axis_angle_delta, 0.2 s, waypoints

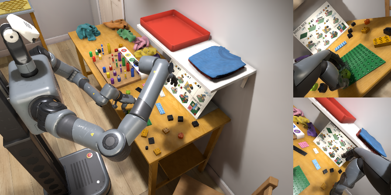R 591 -179 337, -1 1 -100, 96 27 0, 96, tips 17 -13 122, 29 106 123, 6 107 125, -18 107 121. L 472 -15 42, 1 -1 -100, -100 6 -1, 40, tips 17 -19 123, 26 -76 124, 6 -76 124, -13 -42 59. Base. Camera 194 -824 1045, 30 62 -72, 90 -43 1

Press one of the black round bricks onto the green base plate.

right position: 1.1 -1.7 0.2; rotation: 0.01 0.00 1.00 1.8
left position: 0.2 1.0 1.9; rotation: 0.00 -0.02 1.00 1.2; gripper: 4.4; thumb: 0.0 0.3 0.0; index: 0.0 -0.1 0.0; middle: 0.0 -0.2 0.0; ring: 0.0 0.1 0.6
base: 0.0 0.0 0.0
